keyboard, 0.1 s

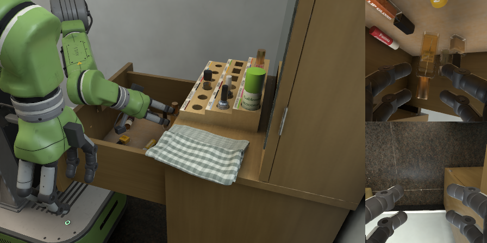R -184 358 321, 0 100 0, 30 0 95, 50, tips 18 -33 147, 18 33 147, -18 33 147, -18 -33 147. L -54 467 708, 64 59 49, -67 13 73, 35, tips 19 26 146, 18 -25 146, -18 -26 146, -18 26 146. Base. Camera 564, 1 57 82, 100 -1 0

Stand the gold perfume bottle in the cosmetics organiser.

L> a1 r4 w1 k6 q3 l2
